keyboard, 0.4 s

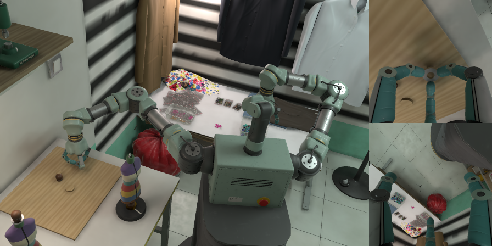R 425 1021 1357, 0 100 0, -100 0 3, 142, tips 0 -82 147, 71 41 147, -71 41 147. L -365 1170 1155, 0 100 0, 52 0 85, 28, tips 0 22 132, 18 -11 132, -19 -11 132. Base. Camera 1191, 5 62 79, 100 -8 0

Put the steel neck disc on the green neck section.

L> r21 x15 index -1 0 -1 middle 1 0 -1
